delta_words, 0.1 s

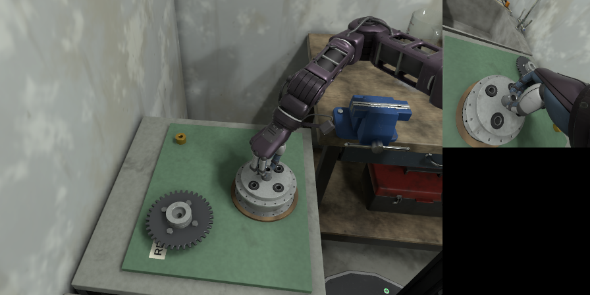R 98 586 482, 0 100 0, -81 0 -59, 16, tips 13 24 105, 20 52 105, 6 52 105, -8 35 47, -18 35 43. Base. Camera 693, -1 73 69, 100 1 0

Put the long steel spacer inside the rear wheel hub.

R down 10 close 15t502517495i498490496m500493497r500499501l500500500 B500500500
